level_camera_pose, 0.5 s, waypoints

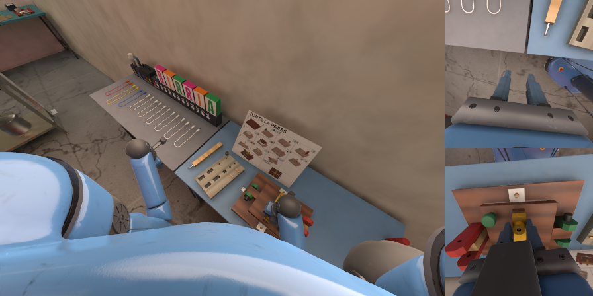R 222 745 102, 1 100 0, -84 1 55, 32. L -322 672 337, -8 97 23, 69 22 -69, 34. Base. Camera 870, 0 84 54, 100 0 0
R556686275501600500416501555032 L419668334492597523569522431034 B500500500

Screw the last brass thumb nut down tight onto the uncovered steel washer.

R556686276501600500402501520000
